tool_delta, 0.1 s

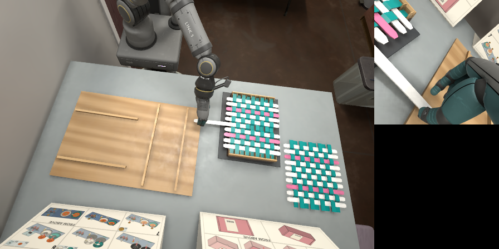R 86 648 248, 0 100 0, -14 0 -99, 13, tips 13 22 104, 13 57 105, 5 37 62. Base. Camera 690, 4 94 33, 100 -5 0

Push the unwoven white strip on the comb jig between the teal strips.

R501501515500499502501t500501500i500500500m500500499 B500500500
